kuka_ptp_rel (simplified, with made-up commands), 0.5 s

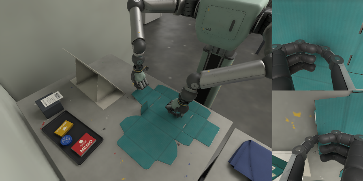R joints 100 41 -124 98 -65 3 55, 527 -281 846, -1 -4 -100, -1 100 -4, 0, tips 0 -2 146, 23 11 108, 0 12 109, -23 11 108. L joints 88 16 -112 82 -59 10 65, 538 26 817, -8 -19 -98, 3 98 -19, 0, tips 0 -1 142, 23 -11 108, 0 -11 108, -23 -11 108. Torso joints 736. Base. Camera 1096 234 1583, -52 -48 -71, -66 75 -3

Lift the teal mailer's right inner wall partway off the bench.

R: PTP_REL {A1 1.94, A2 -9.10, A3 0.63, A4 0.19, A5 -8.59, A6 -1.42, A7 8.49}
R: SET_thumb({thumb_x 0.0, thumb_y 2.0, thumb_z -1.4})
L: PTP_REL {A1 -0.01, A2 -0.09, A3 -0.01, A4 -0.14, A5 -0.02, A6 0.06, A7 -0.02}
L: GRIP(18.4)
